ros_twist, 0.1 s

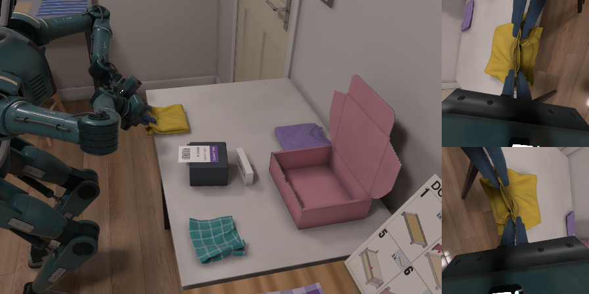R 448 -46 40, 67 32 -67, 71 0 71, 5. L 440 41 34, 68 -36 -64, -69 -1 -72, 7. Base. Camera 385 -1210 830, 20 76 -61, 97 -23 3

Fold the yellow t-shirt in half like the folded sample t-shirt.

right_twist: {linear: {x: 0.000, y: 0.000, z: 0.000}, angular: {x: 0.00, y: 0.00, z: 0.00}}
right_gripper: {position: 0.001}
left_twist: {linear: {x: 0.000, y: 0.000, z: 0.020}, angular: {x: 0.00, y: 0.00, z: 0.00}}
left_gripper: {position: 0.007}
cmd_vel: {linear: {x: 0.000, y: 0.000}, angular: {z: 0.00}}
